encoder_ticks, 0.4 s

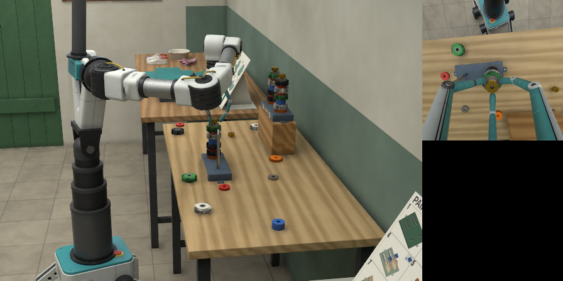R joints 94 55 -76 109 -85 104 -163, 465 -203 190, 0 0 -100, 79 61 0, 37, tips 0 -25 200, 21 13 200, -22 12 199. Torso joints 301. Base. Camera -484 -2219 917, 40 85 -34, 91 -42 0
3120,2671,1188,3284,1076,3229,189,37,0,-25,200,21,13,200,-22,12,199,301,0,0,2048

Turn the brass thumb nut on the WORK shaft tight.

3120,2671,1188,3284,1076,3229,190,2,0,-8,196,3,2,194,-2,1,194,301,0,0,2048
